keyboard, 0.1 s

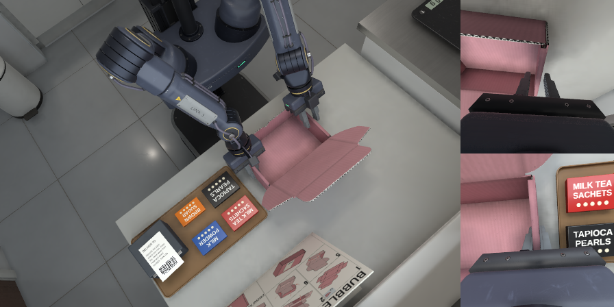R -72 1029 335, 22 93 -30, -79 -1 -61, 9. L 107 978 476, 25 90 -35, 78 2 62, 28. Base. Camera 1051, -13 92 36, 99 14 0

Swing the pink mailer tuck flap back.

R> x9 L> d3 r14 w2 i2 q3 j5
